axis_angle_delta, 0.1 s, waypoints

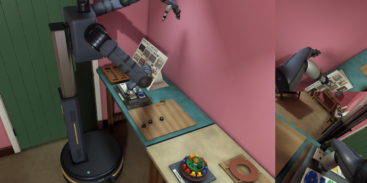R 309 -132 857, -3 -1 -100, -100 -2 3, 37, tips 16 21 124, 23 73 125, 6 73 125, -10 43 56, -22 42 51. L 607 -65 1372, 0 0 -100, -100 0 0, 96, tips 15 12 123, 21 -106 124, 4 -106 125, -13 -107 122, -28 -104 102. Base. Camera -242 -1384 1853, 35 74 -57, 91 -41 3

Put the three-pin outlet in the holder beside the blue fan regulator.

right position: 0.0 0.0 0.0; rotation: -0.58 0.77 -0.27 0.5; gripper: 4.3; thumb: 0.0 -0.4 0.0; index: 0.0 0.4 0.0; middle: 0.0 0.3 0.0; ring: 0.0 0.0 0.0; little: 0.1 -0.1 0.1
left position: 0.1 0.1 0.0
base: 0.0 0.0 0.0
